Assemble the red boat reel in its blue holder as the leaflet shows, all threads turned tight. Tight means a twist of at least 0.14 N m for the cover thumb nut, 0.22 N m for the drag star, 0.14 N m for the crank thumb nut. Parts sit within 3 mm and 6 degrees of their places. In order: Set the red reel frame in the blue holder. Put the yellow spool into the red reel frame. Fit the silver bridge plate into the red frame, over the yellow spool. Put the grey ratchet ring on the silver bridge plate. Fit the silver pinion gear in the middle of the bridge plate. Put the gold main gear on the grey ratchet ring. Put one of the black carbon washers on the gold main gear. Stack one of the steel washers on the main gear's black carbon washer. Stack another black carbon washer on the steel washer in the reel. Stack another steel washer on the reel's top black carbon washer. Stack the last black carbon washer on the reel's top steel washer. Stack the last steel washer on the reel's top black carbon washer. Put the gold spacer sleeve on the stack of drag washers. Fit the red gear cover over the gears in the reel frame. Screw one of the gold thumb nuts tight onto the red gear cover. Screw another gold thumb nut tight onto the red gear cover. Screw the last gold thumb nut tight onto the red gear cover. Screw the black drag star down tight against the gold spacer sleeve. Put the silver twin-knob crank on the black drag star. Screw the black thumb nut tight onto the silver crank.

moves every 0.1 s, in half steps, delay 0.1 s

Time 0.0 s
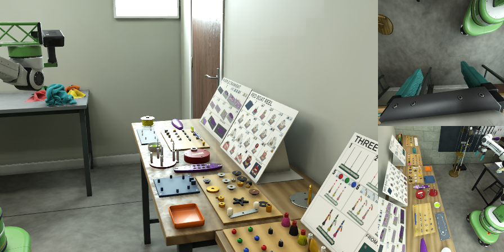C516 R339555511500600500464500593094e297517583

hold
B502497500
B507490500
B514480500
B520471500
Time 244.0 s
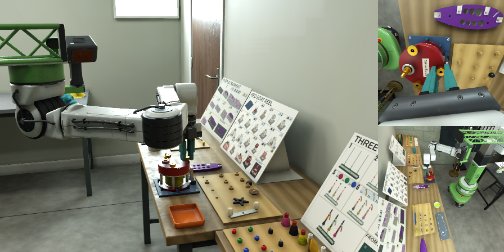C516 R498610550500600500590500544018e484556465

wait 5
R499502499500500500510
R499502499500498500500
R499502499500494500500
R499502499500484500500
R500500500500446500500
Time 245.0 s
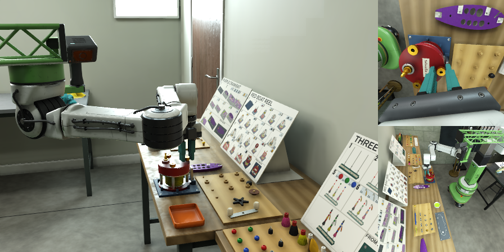C516 R497610550500600500587500548028e484556465

R501498501500408500500
R501498501500388500500e500500497
R500498500501384499500
R500498500501384499500
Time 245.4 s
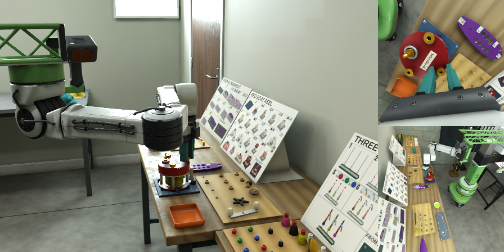C516 R498610550500600500533500594028e484557465

R500500500500384500500e500500500
R499500501500382500500
R499500501500382500500
R500500500500384500500e500502500
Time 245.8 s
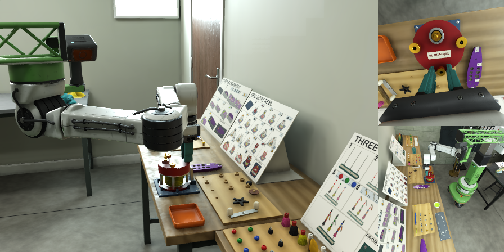C516 R498610550500600500452500588028e484558465

R500498500500384500500
R499498499499384499500e500496497
R500500500500382500500
R500500500500382500500e500498500
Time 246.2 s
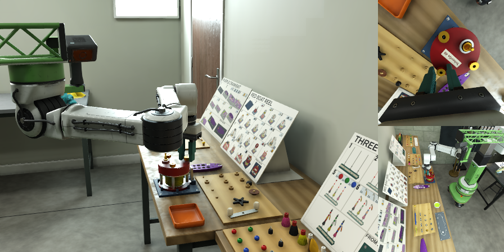C516 R498610550500600500403500523028e484558465

R500498500500384500500
R499500499500384500500
R500500500500382500500e500502500
R500500500500382500500
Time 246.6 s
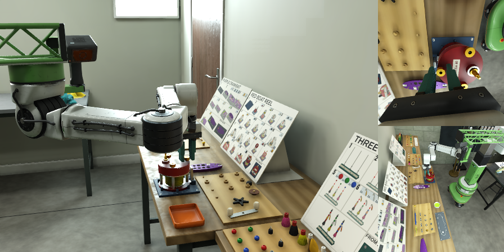C516 R498610550499600500418500443028e484558465

R500498500501384499500
R500500500500384500500e500502500
R500498500500384500500
R499500501500384500500e500496497
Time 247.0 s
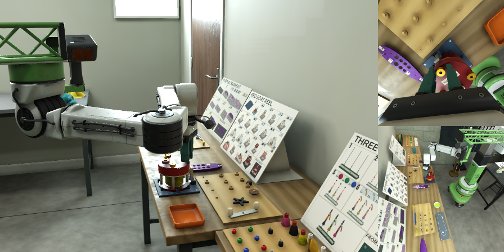C516 R498610550500600500487500401028e484558465

R499500499501382499500
R499498499501382499500
R500498500500384500500e500500500
R500500500500384500500
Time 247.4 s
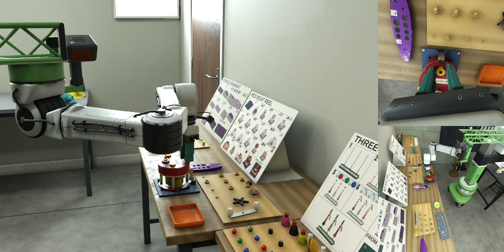C516 R497610550500600500565500424028e484559465

R500500500500390500500
R500500500500430500500
R500498500500472500500
hold
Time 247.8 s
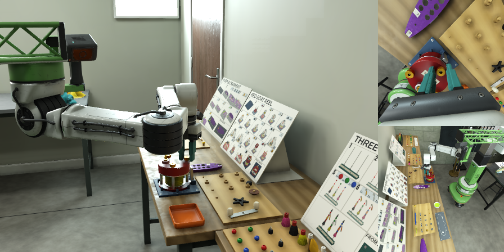C516 R498610550500600500594500467028e484559465

hold
hold
R500500500500502500471
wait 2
R499500501500502500500e500492497
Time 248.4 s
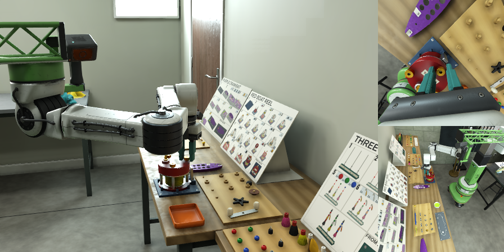C516 R498610550500600500594500467028e484559465

R499500501500506500500
R500500500500516500500
R500500500500552500500
R500500500500592500500
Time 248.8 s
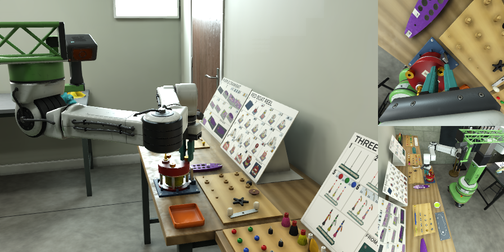C516 R498610550500600500592500462018e484558465

R500500500500612500500e500498500
R500500500500616500500
R500500500500618500500
R500500500500618500500e500498500
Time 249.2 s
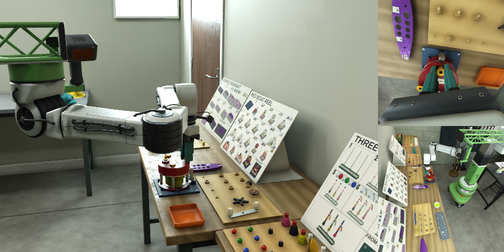C516 R497610550500600500534500406018e484559465

R500500500500616500500
R500500500500616500500e500494497
R500500500500618500500
R501500499500618500500
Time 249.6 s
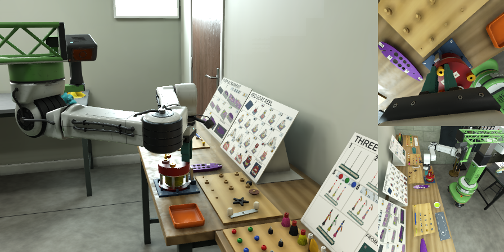C516 R497610550500600500453500412018e484558465

R501500499500616500500e500496500
R500500497499616501500
R499500499500618500500
R499500499500618500500e500496500
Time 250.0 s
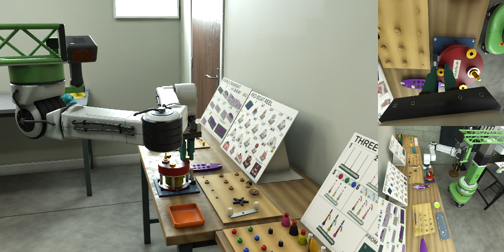C516 R498610550500600500403500476018e484558465

R499500499500618500500
R499500499500616500500
R499500499500616500500e500500500
R499500499501618501500
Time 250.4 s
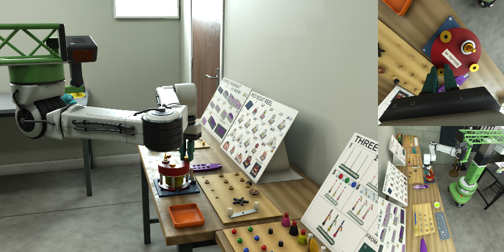C516 R498610550501600500412501547018e484558465

R499500499501618501500e498496496
R499500499500616500500
R499500499500616500500
R499500499501618501500e500496500
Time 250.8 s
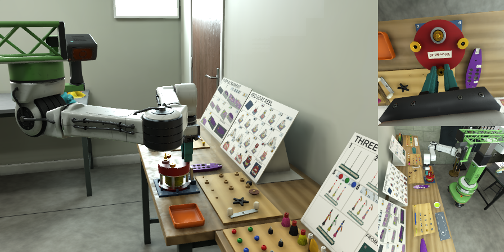C516 R498610550501600500486500599018e484557465

R499500499501618501500
R499500499500618500500
R499500499500616500500
R500500500500608500500e500498500
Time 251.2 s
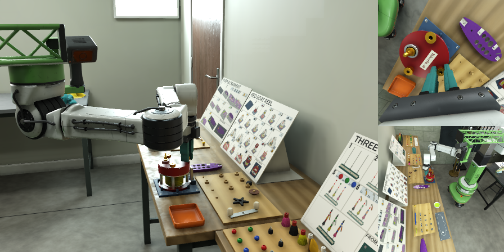C516 R498610550500600500565500576018e484557465

R500500500500570500500
R500500500500528500500
R500500500500506500500
hold
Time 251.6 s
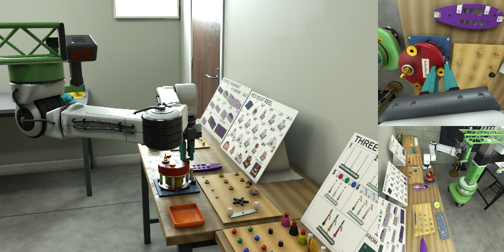C516 R498610550500600500590500543018e484557465

hold
R500500500500498500510
R500500500500496500500
R500500500500494500500
R500500500500484500500
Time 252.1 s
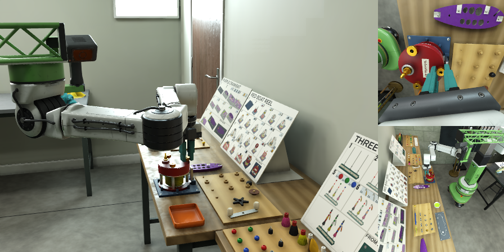C516 R498610550500600500590500544018e484557465

R500500500500446500500
R500498500500408500500e500502500
R499498501500388500500
R497498500500382500500e500498500
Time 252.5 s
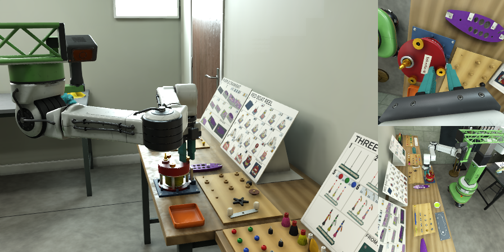C516 R498610550500600500561500579028e484557465

R499500499500380500500
R500500500500382500500e500500500
R500500500500382500500
R500500500500382500500e500498500
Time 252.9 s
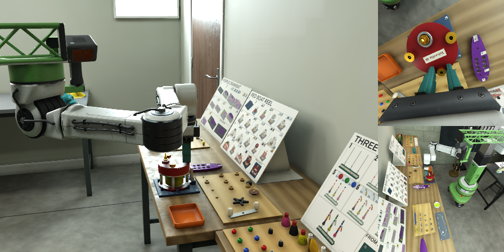C516 R498610550500600500481500598028e484558465

R500500500500382500500
R500498500500382500500
R500498500500382500500e500500500
R500500500500382500500
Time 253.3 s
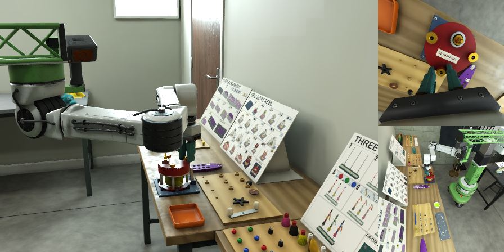C516 R498610550500600500414500550028e484558465

R500500500500382500500
R500500500500382500500e500500500
R500498500499382499500
R500498500499382499500
